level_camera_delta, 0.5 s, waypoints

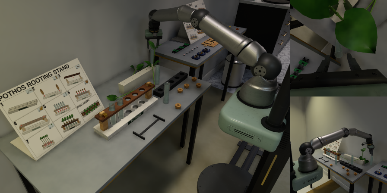R 54 585 1466, -3 97 24, -99 0 -12, 52. Camera 1523, 0 57 82, 100 0 0

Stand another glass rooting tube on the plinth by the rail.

R499541509500500500500
